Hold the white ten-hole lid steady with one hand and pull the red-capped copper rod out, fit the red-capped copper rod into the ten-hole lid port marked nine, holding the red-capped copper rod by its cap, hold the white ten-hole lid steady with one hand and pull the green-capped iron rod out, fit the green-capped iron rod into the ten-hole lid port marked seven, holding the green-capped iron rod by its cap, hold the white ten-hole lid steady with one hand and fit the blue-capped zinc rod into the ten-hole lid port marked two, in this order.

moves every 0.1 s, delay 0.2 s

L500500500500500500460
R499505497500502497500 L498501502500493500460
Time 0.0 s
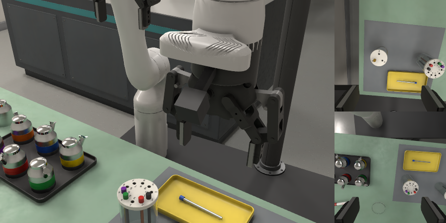C531 R479552414500600500587500451085e465499487 L516573346500600500413500549085e589509371

R498512492500506493500 L495504505500483500460e493501512
R497517489500508490500 L492506506500477500500e490501516
R497517488501508489500 L492505507500476500500
R497517488501508489500e514497492 L492504506500476500460
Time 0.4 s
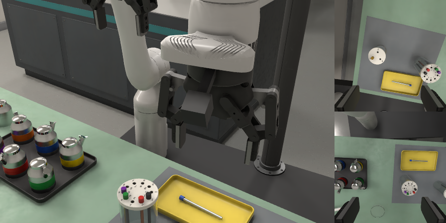C531 R479556412507600500584494446085e465499487 L514574348500600500406500533080e587509373

R498517487501508489500 L492505507500476500460
R497517488501508489500 L493505506500476500471
R497515489501507490500e512498486 L493504506500479500500
R498512491500505492500e505499488 L494503505500483500500
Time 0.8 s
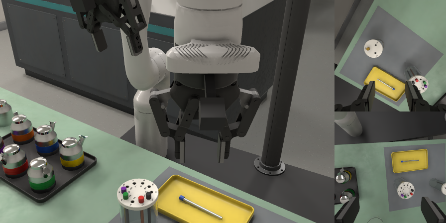C531 R478563407523597502575483436085e471498483 L511576350500600500400500496041e583510376

R498509492500504494500e494501492 L495503505500486501500
R498509492501505494500e483502495 L496503504500486501500
R497510493501505494500 L495503503500486500500
R498510493501504494500 L495503504500486500500
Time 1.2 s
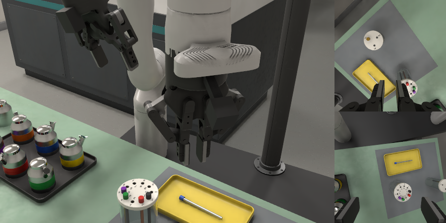C531 R477569403534594501568476430085e473497478 L508578352500600500405500470017e581511378

R498512490502505492500 L494503505500482500500
R498515488503507490500 L493504506500478500500
R497517488503508489500 L492506507500476500500
R497517488503507489500 L493505506500475500500
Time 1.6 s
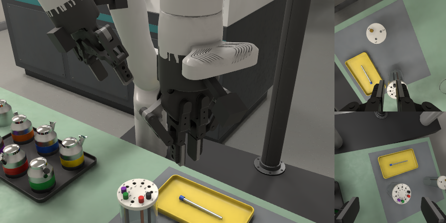C531 R476574399545589502559472424085e460500475 L505579354500600500416500446017e579511380

R496517488503507489500 L492505507500475500500
R497517488504507490500 L492506508500476500500
R498516488504507490500 L492504506500476500500
R497516488504506489500e471517487 L492504506500475500500
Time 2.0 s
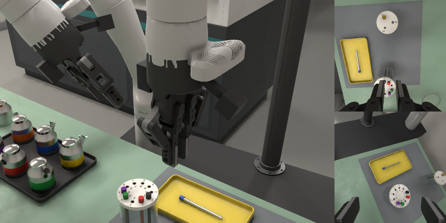C531 R475582394560580501545468416085e443506470 L502582358500600500442500418017e576513382

R496517488505506489500e472519485 L492506508500475500500
R497517487505506489500e472521486 L493505506499476500500
R498516488505506489500 L493505506500476500500
R496517489506505490500 L492506508500475500500
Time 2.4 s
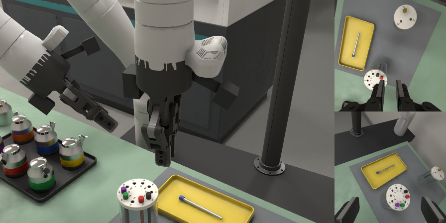C531 R474589388572569502531469410085e430514463 L498584360500600500477500403017e572515385

R496517488506505490500 L492505507500475500500
R498517488506505489500 L492504507500476501500
R499516488506505489500 L492506506500475500500e492505510
R501515490507504489500 L492508507500475500500e489508515
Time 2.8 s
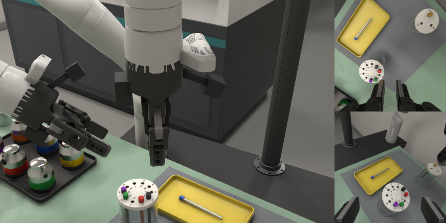C531 R473597383582557502520474405085e418525456 L495586363500600500516500401017e569517387

R501514490507504489500 L492509506500475500500e488509518
R506514491507504488500 L492511508500473500500e487510521
R510513492509504487500e484527486 L490517508499471500500e485514524
R514513494510504486500e486528486 L490522509499472500500e485514525
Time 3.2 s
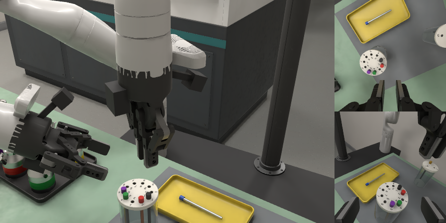C531 R473603378591542502510483402085e408537449 L491589366500600500552501415017e565520393

R519511495510504485500e486529488 L493525506500478500500e490511519
R520509497509503487500 L496525503500486500500
R513505499505501493500 L499516501500494500500
hold
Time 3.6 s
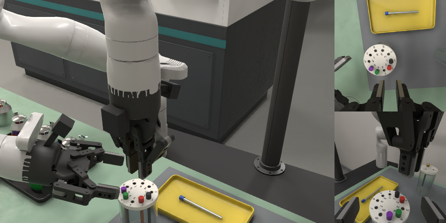C531 R481609376598521502502497400085e401550443 L488599369500600500580500440017e558526402

L500499500
hold
hold
R504508500 L500503500
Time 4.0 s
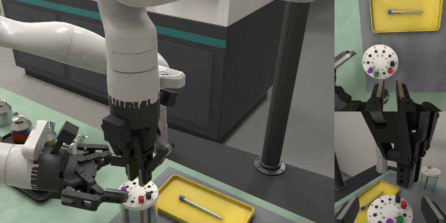C531 R483609376598517502502500400085e400554441 L487602369500600500582500443017e558526404

R509517500 L500506500
R510520501 L499509500
R508518500e498509494 L500510500
R506517500e499508494 L500511500
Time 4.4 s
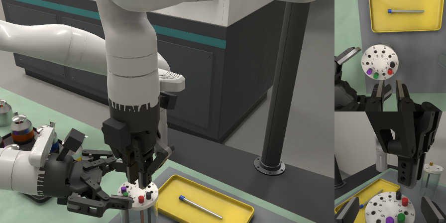C531 R485614376598517502502500400085e399556440 L487603369500600500582500442017e558526404

R505514500e498508496 L500510500
R502509500e499504498 L499508500
L500506500
L500503500
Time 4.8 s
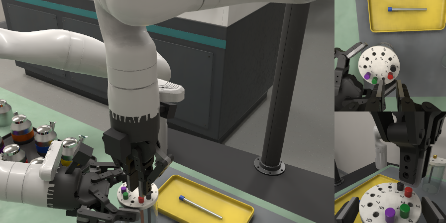C531 R487621376598517502502500400085e398561438 L487608369500600500582500442017e557527405

hold
hold
R500500500500500500470
hold
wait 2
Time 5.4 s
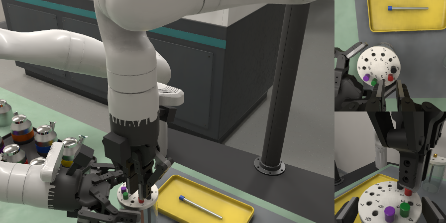C531 R487621376598517502502500400085e398561437 L487609369500600500582500442017e557527405

hold
hold
hold
hold
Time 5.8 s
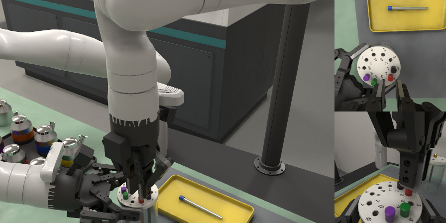C531 R487621376598517502502500400074e398561437 L487609369500600500582500442017e557527405

hold
R500502500
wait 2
L500505500
L501510500
L501512500
L500508500
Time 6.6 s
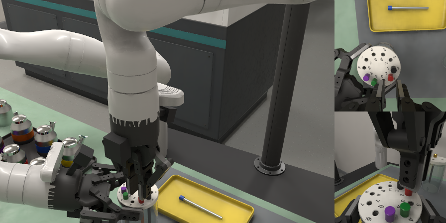C531 R487621376598517502502500400074e398561437 L487610369500600500582500442017e557527405

L499504500
hold
hold
hold
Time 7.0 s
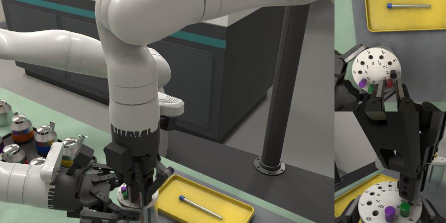C531 R487621376598517502502500400074e398561437 L487614369500600500582500442017e557528405

L500500500500500500483
hold
hold
hold
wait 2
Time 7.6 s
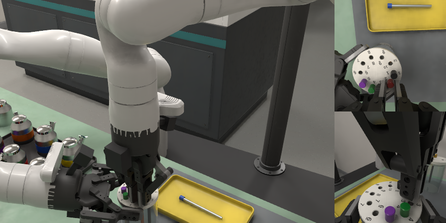C531 R487621376598517502502500400074e398561437 L487614369500600500582500442009e556528405

L500495500
L499488499
L499480499
L499476499
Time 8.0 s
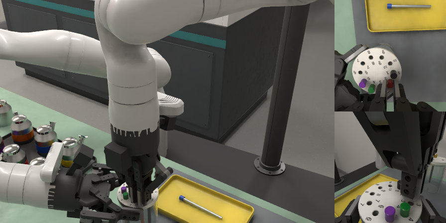C531 R488621376599517502502500400074e398561437 L487613369500600500582500442008e556528405

L499475499
L499472499
R500504501 L500471499
L500468499
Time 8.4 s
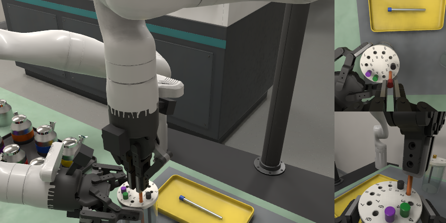C531 R487621376599517502502499400074e398561438 L487604369500600500582500442008e557527404

L500471499
L500475500
L499482504
L497493512
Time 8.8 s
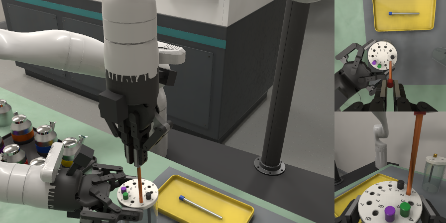C531 R487621376598517502502500400074e398561437 L487590369499600500582501442009e558525400

L495503517
L495507515
L497505509
L498503504
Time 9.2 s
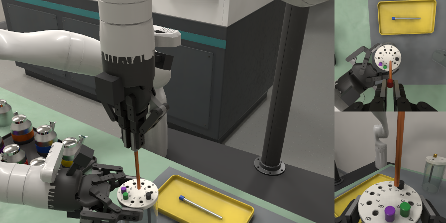C531 R487621376598517502502500400074e398561437 L485587373500600500582500442009e557527399

hold
hold
hold
hold
hold
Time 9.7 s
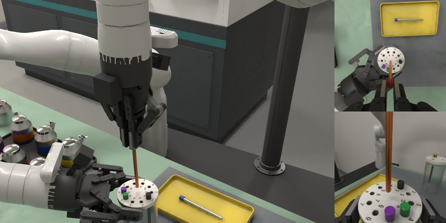C531 R487621376598517502502500400074e398561437 L485588375500600500582500442009e556528400

hold
L506501503e507494512
L511503506499500501500e514488519
L512502508
L511502506499500501500
L507503504
